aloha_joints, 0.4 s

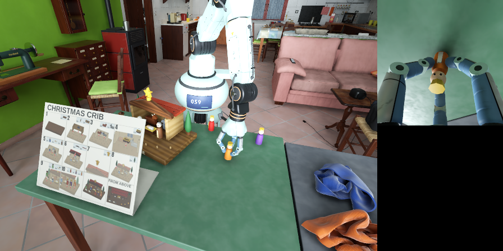R joints -22 45 107 -19 23 -59, 450 158 43, 6 -8 -99, -13 99 -9, 23, tips 0 -19 146, 16 9 147, -18 10 146. Torso joints 311. Base. Camera 1088 76 559, -84 -11 -54, -14 99 0
[-0.376, 0.780, 1.870, -0.334, 0.406, -1.026, 0.16, 0.000, -0.019, 0.146, 0.016, 0.009, 0.147, -0.018, 0.010, 0.146, 0.311, 0.000, 0.000, 0.000]

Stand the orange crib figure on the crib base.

[-0.375, 0.744, 1.881, -0.315, 0.428, -1.009, 0.05, 0.000, -0.009, 0.142, 0.003, 0.002, 0.139, -0.005, 0.003, 0.140, 0.312, 0.000, 0.000, 0.000]
